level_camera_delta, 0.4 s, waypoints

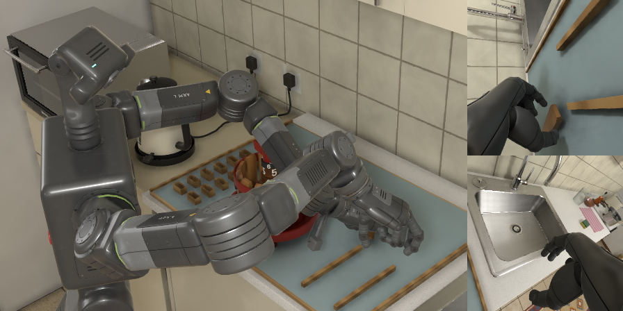R 223 921 1121, 0 100 0, 97 0 -24, 60, tips 15 9 124, 24 84 125, 6 84 125, -10 40 66, -21 39 59. L 244 1143 1450, 22 76 61, -94 0 33, 28, tips 15 -17 124, 15 -76 126, 6 -44 74, -10 -41 66, -22 -39 60. Base. Camera 1186, -4 53 84, 100 7 0

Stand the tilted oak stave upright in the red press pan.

R499500499500500500501t500500500i500500500m500500500r500500500l500500500 L499512499500500500501t500500500i500500500m500500499r500500500l500500500 B500500500
